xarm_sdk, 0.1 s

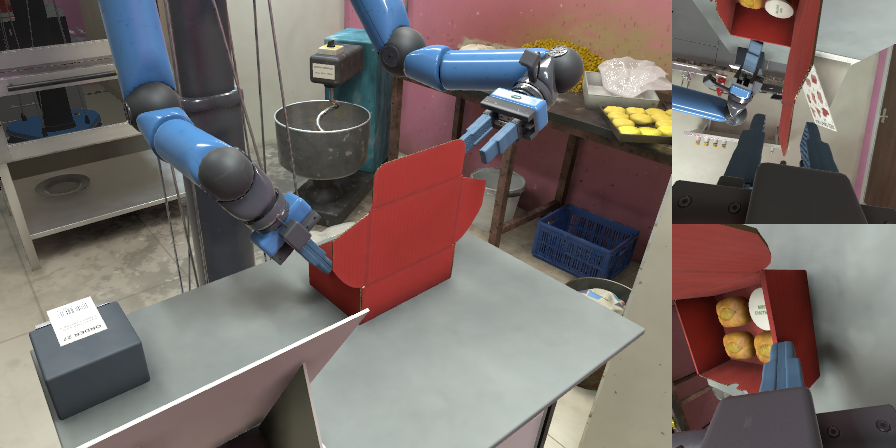R 532 -102 114, 20 58 -79, 3 -81 -59, 0. L 599 152 274, 3 -91 -42, 100 3 0, 36. Base. Camera 1125 -506 604, -70 51 -50, 59 81 0
right.set_servo_cartesian([531.5, -101.7, 114.3, -143.4, -10.6, -5.5])
right.set_gripper_position(0)
left.set_servo_cartesian([599.5, 152.3, 273.6, -180.0, 64.9, 91.8])
left.set_gripper_position(327)
base.move(0.0, 0.0, 0.0)

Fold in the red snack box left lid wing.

right.set_servo_cartesian([531.4, -102.2, 106.7, -144.3, -10.4, -5.4])
left.set_servo_cartesian([605.9, 123.3, 272.4, -178.7, 64.8, 93.0])
